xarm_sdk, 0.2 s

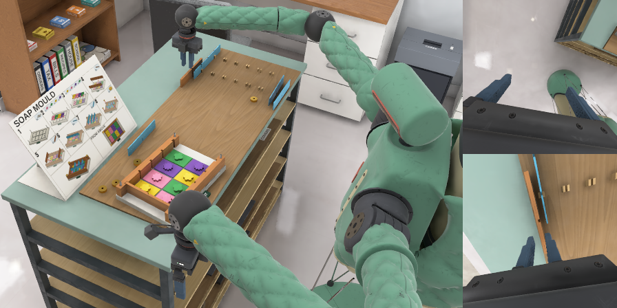R 893 -515 88, 0 0 -100, -99 11 0, 22. L 467 508 263, 0 0 -100, 0 -100 0, 110. Base. Camera 202 1159 1289, 20 -70 -68, -95 -32 5
right.set_servo_cartesian([893.3, -514.8, 87.6, 180.0, -0.2, -96.3])
right.set_gripper_position(168)
left.set_servo_cartesian([466.9, 508.4, 263.5, 179.9, 0.1, 0.0])
left.set_gripper_position(850)
base.move(0.0, 0.0, 0.0)

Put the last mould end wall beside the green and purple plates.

right.set_servo_cartesian([893.0, -514.0, 80.1, 180.3, 0.0, -96.3])
left.set_servo_cartesian([466.7, 508.4, 263.5, 180.0, 0.1, 0.0])
